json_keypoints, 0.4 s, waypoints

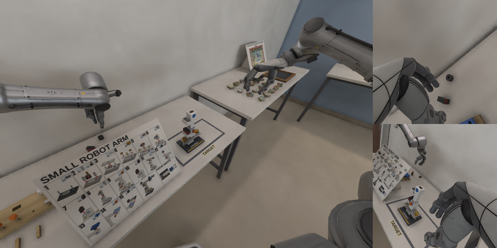R 621 -433 351, -9 26 -96, 50 85 18, 38, tips 14 23 134, 25 78 135, 7 77 136, -11 43 72. L 719 301 200, -23 12 -97, -80 -60 11, 49, tips 13 -18 134, 25 -84 135, 7 -84 136, -11 -43 71. Base. Camera 139 -18 634, 74 -15 -66, -20 -98 0
{"right": {"points": [632.7, -463.3, 466.7, 607.0, -457.2, 346.1, 635.7, -408.0, 356.3], "thumb": [14.1, 23.4, 133.8], "index": [25.5, 77.7, 135.3], "middle": [7.0, 77.4, 135.5], "ring": [-10.6, 43.0, 71.6]}, "left": {"points": [745.8, 286.6, 316.0, 691.0, 280.7, 204.0, 746.1, 322.0, 196.2], "thumb": [13.3, -18.2, 133.6], "index": [25.2, -83.8, 135.3], "middle": [6.7, -83.7, 135.6], "ring": [-10.6, -43.5, 71.3]}, "base": [0.0, 0.0, 0.000]}

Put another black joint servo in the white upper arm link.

{"right": {"points": [632.9, -463.2, 466.5, 607.2, -457.1, 345.9, 635.9, -407.9, 356.1], "thumb": [14.2, 23.2, 133.8], "middle": [7.0, 78.2, 135.5], "ring": [-10.6, 43.0, 70.8]}, "left": {"points": [728.7, 380.3, 276.7, 700.8, 352.3, 158.2, 734.4, 413.0, 156.3], "thumb": [13.0, -18.0, 133.6], "middle": [6.6, -83.8, 135.6], "ring": [-10.6, -43.5, 70.9]}}
